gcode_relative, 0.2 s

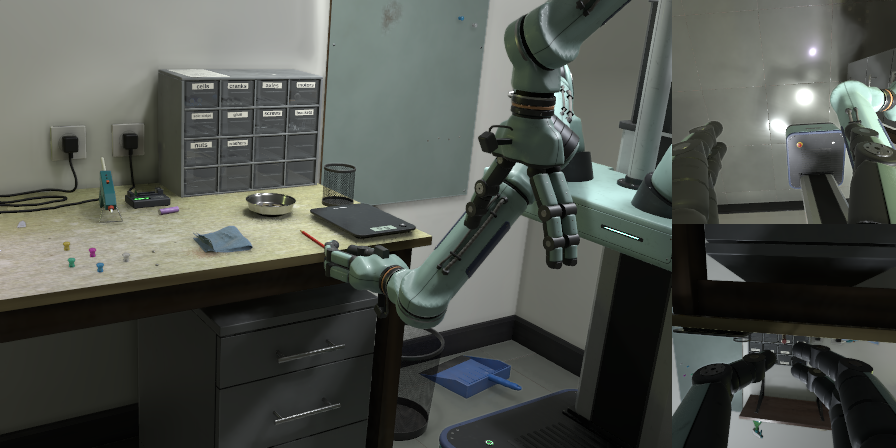R 574 -212 22, -8 -100 -4, 100 -8 0, 20, tips 0 -22 177, 15 20 178, -15 21 179. L 580 235 199, 0 0 -100, 0 -100 0, 152, tips 0 92 177, 15 -91 178, -15 -91 178. Camera 1405 999 532, -53 -80 -29, -84 54 6

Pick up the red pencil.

T1 G91 G1 X-0.3 Y-1.6 Z-7.7 A-1.6 B0.2 C0.5 S20.0
